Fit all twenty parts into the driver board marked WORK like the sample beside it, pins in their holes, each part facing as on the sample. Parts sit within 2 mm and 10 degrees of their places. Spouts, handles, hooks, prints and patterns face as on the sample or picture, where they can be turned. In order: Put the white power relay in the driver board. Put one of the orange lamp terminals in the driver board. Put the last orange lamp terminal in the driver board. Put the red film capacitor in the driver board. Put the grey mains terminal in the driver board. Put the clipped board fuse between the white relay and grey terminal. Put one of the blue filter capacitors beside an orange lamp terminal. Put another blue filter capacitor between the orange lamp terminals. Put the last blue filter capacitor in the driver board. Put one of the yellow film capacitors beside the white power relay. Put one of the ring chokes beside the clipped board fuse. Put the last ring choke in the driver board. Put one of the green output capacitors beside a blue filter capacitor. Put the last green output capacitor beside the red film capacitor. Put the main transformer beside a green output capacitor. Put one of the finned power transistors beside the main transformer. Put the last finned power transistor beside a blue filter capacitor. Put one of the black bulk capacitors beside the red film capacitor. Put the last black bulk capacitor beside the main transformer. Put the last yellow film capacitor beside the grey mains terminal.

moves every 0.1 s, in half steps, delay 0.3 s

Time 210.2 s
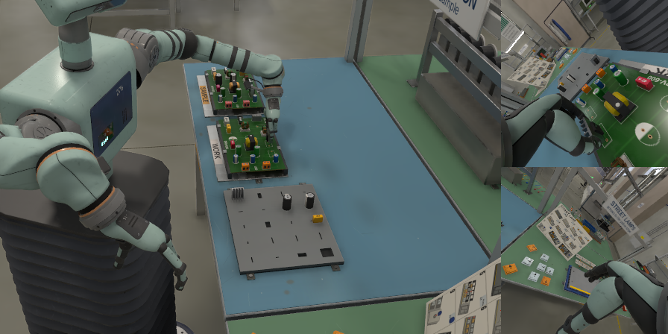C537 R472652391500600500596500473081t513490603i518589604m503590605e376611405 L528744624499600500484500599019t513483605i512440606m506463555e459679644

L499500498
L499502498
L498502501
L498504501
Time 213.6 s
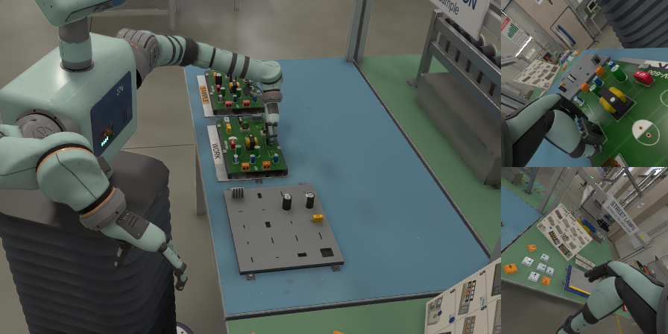C537 R472652391500600500596500473081t513490603i518589604m503590605e376611405 L528748624501600493482507598027t513488605i512436606m506463556e459683642

L500486500m499500502
L497472500
L497456500
L498446494m500500501
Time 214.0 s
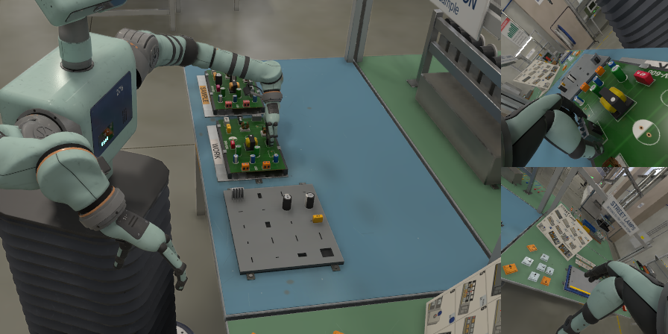C537 R472652391500600500596500473081t513490603i518589604m503590605e376611405 L528748624501600493482507598029t513489605i512433605m506463561e459683642

L485460466
L474480435t500497500i500503500
L464492409501500502500t500495500i500505500
L459494396503500500500t500495500i500505500
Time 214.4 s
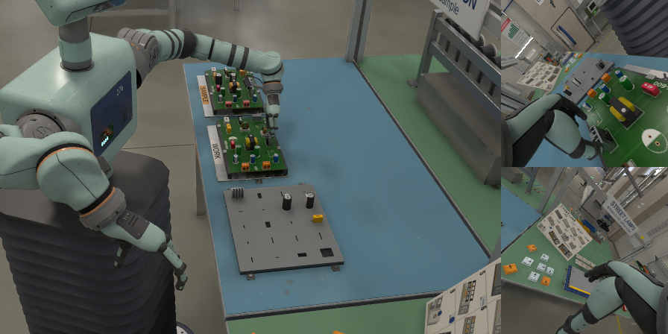C537 R472652391500600500596500473081t513490603i518589604m503590605e376611405 L528738622501600494482506598029t513489605i512433605m505463562e457678645

L456496388503500500500t500495500i500506500
L455498386503502500500t500495500
L455498386503502500500t500498499
L456498388t501494499i501507499m500500498
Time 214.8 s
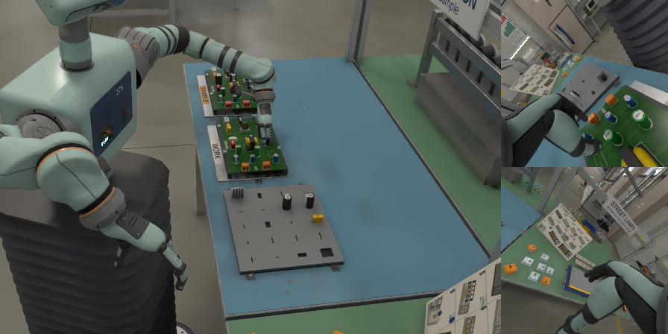C537 R472652391500600500596500473081t513490603i518589604m503590605e376611405 L520737602501600496482504598022t513485605i513437606m505463562e452675647

L458500391501500502500t500499500i500502500m500501500
L460504397503500500500t500496500i500505499m500500499
L466512415t500501500i500497500m500500501
L475518436i500498500
